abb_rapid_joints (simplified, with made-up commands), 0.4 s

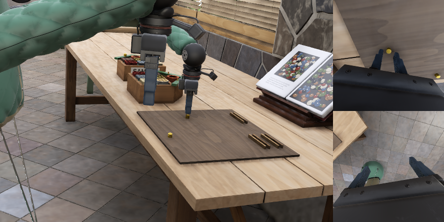R joints 102 77 -79 109 -80 110 -147, 639 -540 1076, 0 0 -100, 0 -100 0, 110. L joints 105 42 -114 105 97 -73 60, 768 179 825, 0 0 -100, 0 -100 0, 30. Torso joints 525. Camera 662 -1408 1310, 2 95 -30, 100 1 9
T_ROB_R: MoveAbsJ [101.6,77.5,-79.1,108.7,-80.4,109.9,-146.9], v10, fine, tool0;
T_ROB_R: g_MoveTo 110.0;
T_ROB_L: MoveAbsJ [105.4,41.8,-114.3,105.0,97.4,-73.4,59.5], v10, fine, tool0;
T_ROB_L: g_MoveTo 29.6;
Set_torso [525.5];

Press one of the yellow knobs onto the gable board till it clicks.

T_ROB_L: MoveAbsJ [104.3,41.5,-115.2,104.8,96.3,-71.9,59.8], v60, fine, tool0;
